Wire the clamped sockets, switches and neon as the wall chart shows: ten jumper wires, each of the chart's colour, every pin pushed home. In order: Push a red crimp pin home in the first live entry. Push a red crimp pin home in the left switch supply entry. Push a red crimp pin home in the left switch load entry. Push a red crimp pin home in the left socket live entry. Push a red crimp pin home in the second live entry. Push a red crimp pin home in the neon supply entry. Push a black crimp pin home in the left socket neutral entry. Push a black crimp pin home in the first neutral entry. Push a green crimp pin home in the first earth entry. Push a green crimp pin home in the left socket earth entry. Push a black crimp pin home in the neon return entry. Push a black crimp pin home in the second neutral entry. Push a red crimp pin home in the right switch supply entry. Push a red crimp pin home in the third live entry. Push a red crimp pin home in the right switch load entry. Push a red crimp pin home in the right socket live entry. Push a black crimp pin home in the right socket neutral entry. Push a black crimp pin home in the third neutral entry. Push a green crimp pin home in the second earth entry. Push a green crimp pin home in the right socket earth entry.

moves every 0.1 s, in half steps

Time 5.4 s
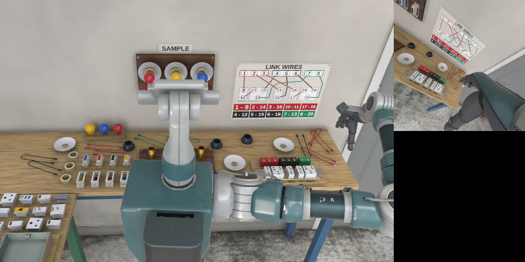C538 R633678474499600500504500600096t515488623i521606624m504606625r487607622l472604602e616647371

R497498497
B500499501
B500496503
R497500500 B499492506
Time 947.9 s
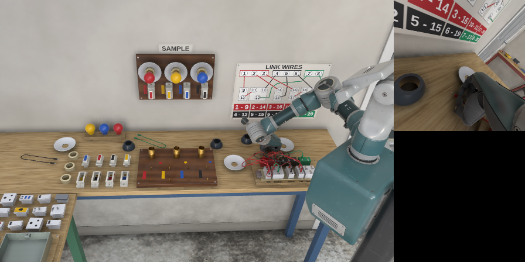C538 R594764549505599512585490552000t518540603i519555606m506544573r490540565l479539559e636669528

R500508497501500501500t499494503i499505502l500500501
Rt499492505i499506504r500500501
Rt499491506i499502502
Rt500491506
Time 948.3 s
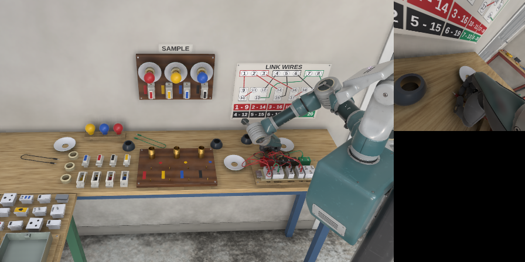C538 R594765549504599513585490552000t518539602i518560608m506544574r490540566l479539560e636669527

Rt500492505i500499499
Rt500496503
R500504497
Rt500499502i500497500
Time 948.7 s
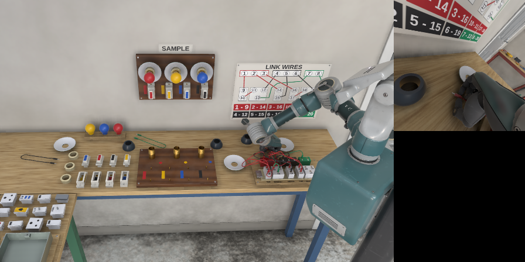C538 R594765549504599513585490552002t517534606i518559608m506544574r490540566l479539560e636670528

R500500497t500503501i500495500
R500496497i501495500
Rt501503500i501495500
R503496497t501503497i501496497
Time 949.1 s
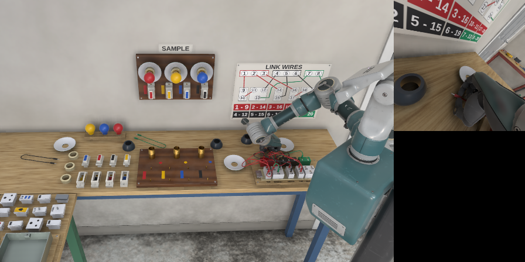C538 R594765549504599512585490552000t517536607i519555609m506544574r490540566l479539560e636669528

Rt502514491i503487490m500500497r500500498l500500498
R500496497t504523483i505480482r500500497l501500497
Rt504525482i505477482m500500497r500500497
Rm500500497r500500497l501501497
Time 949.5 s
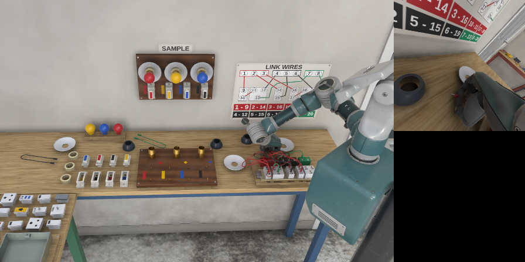C538 R594764549504599512585490552000t517538605i519553606m506544572r490540564l479539557e636669528

R500494497i505478483m500500497r500500497
R500490497t505526481i506477481m500500497r500500497l500500498
R500480497m500500497r500500497l500500498
R500474497
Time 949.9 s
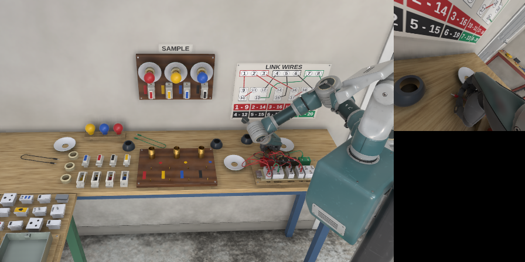C538 R594762549504599512585490552000t517539606i519552607m507544568r490540560l479540554e637668528

R500470497t505526480i506476480m500500497r500501497l500501498
R500474497
R500484497m500500497l500501498
hold
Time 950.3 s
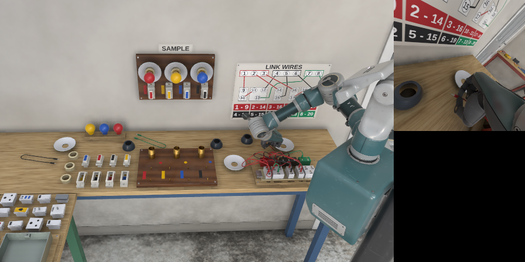C538 R595757549504599512585490552000t517539606i519552607m507544564r490541557l478541552e639665528

Rm500501498r500501499l500501499
R499498499
hold
Rr499502499
R499494496
R501474493499506499500
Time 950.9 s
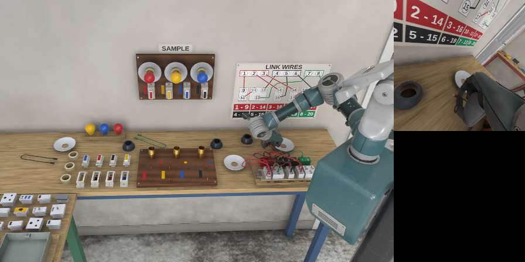C538 R594757549504599512585490552000t517539606i519552607m507545562r490542556l478542551e638665528

R506450489496514499500
R511428483489528497500
R520416477483542494500
R522422472476554493500
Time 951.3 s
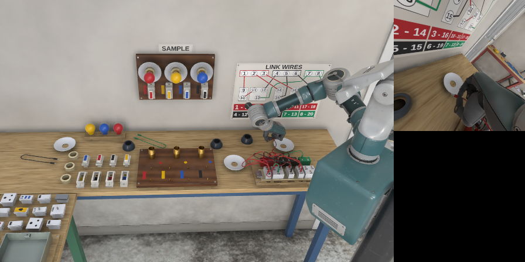C538 R597743546508600504593491536000t517539606i519552607m507545562r490543556l478542551e642659528

R525438466472562495500e513472498
R528458463470566499500e518476498
R529472464469568503500e531492500
R532486464469568506500
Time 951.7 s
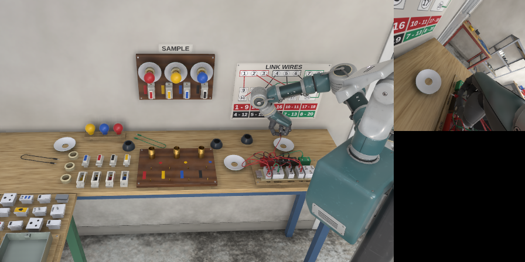C538 R602733538505598480599493492000t517539606i519552607m507545562r490543556l478542551e646655528

R532492464470568510500
R531494463473566513500
R531496463475566514500
R531498463476566519500
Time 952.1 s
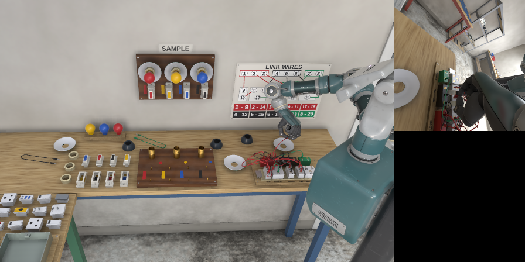C538 R607732531486593465588495452000t517539606i519552607m507545562r490543556l478542551e662659527

R531502463479566521500
R532504462482564524500
R531506460485564527500
R531508460489564528500
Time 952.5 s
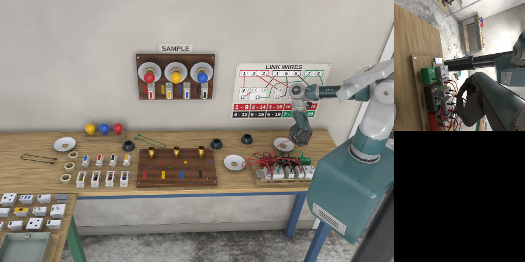C538 R614732523451581468552497415000t517539606i519552607m507545562r490543556l478542551e686664519

R531514460490564530500
R531520460495564531500
R531526460499564530500
R528532463500556525500
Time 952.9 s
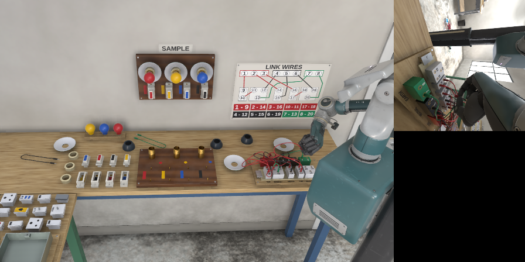C538 R619736516426567494507499400000t517539606i519552607m507545562r490543556l478542551e709665501

R524536470503546523500
R517532477503534517500
R511524483503524511500
R504514490503512506500
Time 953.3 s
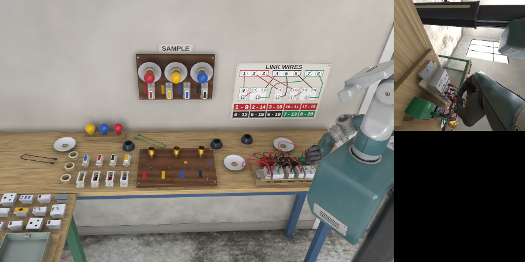C538 R623741513419557515482500402000t517539606i519552607m507545562r490543556l478542551e717664490

hold
hold
hold
hold
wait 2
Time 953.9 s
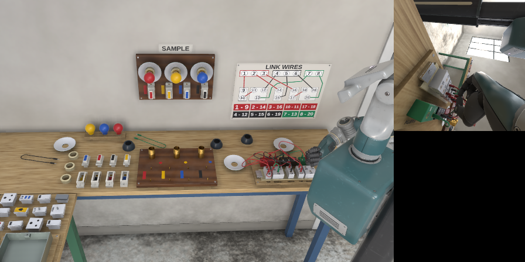C538 R623743512419556518479500402000t517539606i519552607m507545562r490543556l478542551e717664490

R504502496501500510500
R510506496503500520500
R511510497506500523500
R510514496506500520500
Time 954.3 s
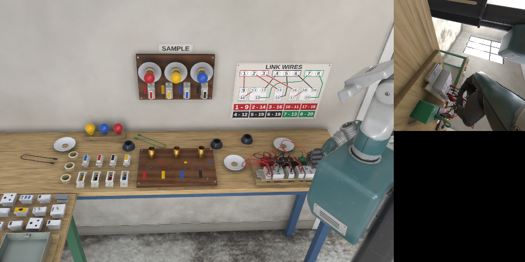C538 R625744512413544519479500402000t517539606i519552607m507545562r490543556l478542551e717664490

R504516496503500514500
R501514496
hold
hold
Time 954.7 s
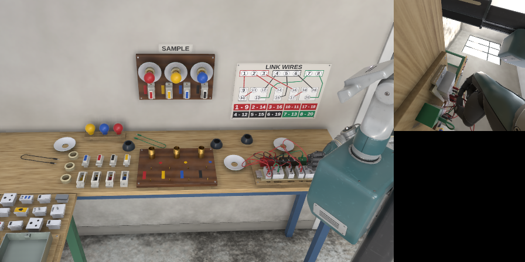C538 R625746512411540519479500402000t517539606i519552607m507545562r490543556l478542551e716665492

hold
R500502497
R500506497
R500508497
R499508499
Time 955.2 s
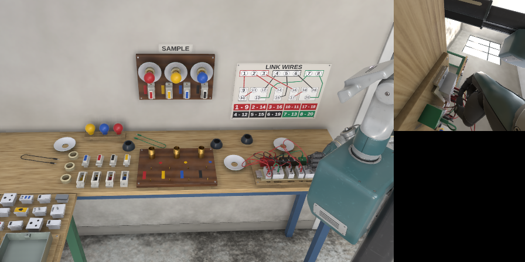C538 R625747512411540520479500402000t517539606i519552607m507545562r490543556l478542551e715665493

hold
R500504497
hold
hold
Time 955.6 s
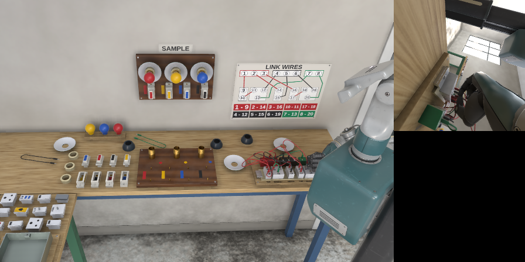C538 R625748512411540519479500402000t516539606i519553607m507545562r490543556l478542551e715665493

hold
R500498500496500501500
R500494500492500503500
R497494497
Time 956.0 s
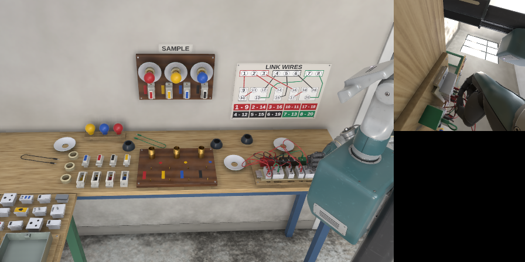C538 R625747512410540518479497402000t516539606i519553607m507545562r490543556l478542551e715665494

R496498496
R496502496500500500500
R497506497
R499506499
